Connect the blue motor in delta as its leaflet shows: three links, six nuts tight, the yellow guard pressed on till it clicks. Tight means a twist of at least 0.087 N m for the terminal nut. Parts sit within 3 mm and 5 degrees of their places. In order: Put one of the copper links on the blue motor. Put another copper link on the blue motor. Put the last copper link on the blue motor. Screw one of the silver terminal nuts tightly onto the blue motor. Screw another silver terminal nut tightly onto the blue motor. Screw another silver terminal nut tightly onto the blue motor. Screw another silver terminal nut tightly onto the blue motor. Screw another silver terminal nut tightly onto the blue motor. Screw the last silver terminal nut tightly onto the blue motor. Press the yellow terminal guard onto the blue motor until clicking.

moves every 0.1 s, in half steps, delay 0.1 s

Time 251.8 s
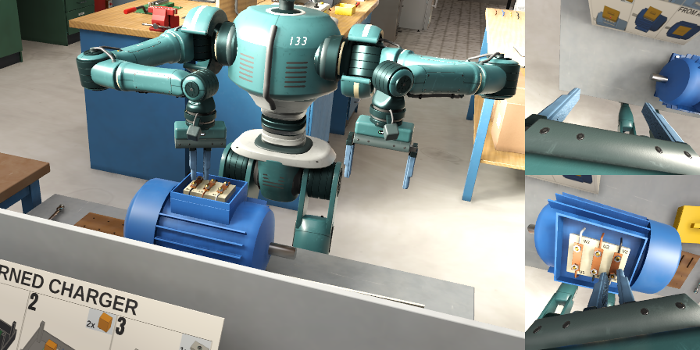C526 R475656553500600500404500472016e410606591 L570639524500600500405500531110e635591562

R500500500500476500500
hold
hold
R500500500500500500484
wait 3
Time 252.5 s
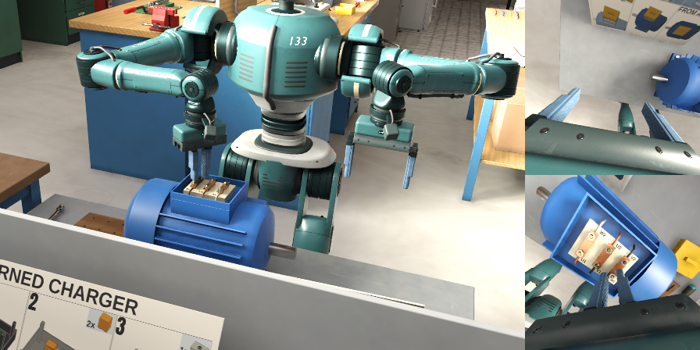C526 R475656553500600500417500444016e410606591 L570639524500600500405500531110e635591562

hold
hold
hold
hold
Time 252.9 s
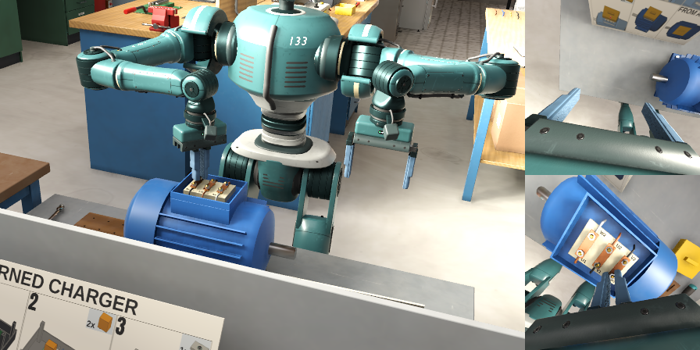C526 R475656553500600500417500444009e410606591 L570639524500600500405500531110e635591562

R500500500500526500500
R500500500500572500500
R500500500500606500500e500500500
R500500500500616500500
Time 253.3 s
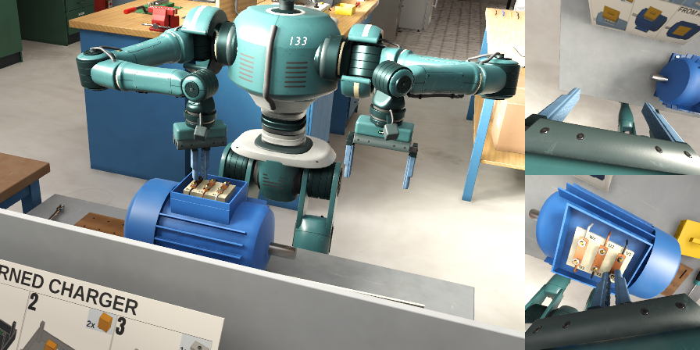C526 R475656553500600500403500476009e410606591 L570639524500600500405500531110e635591562

R500500500500616500500
R500500500500616500500
R500500500500616500500
R500500500500616500500
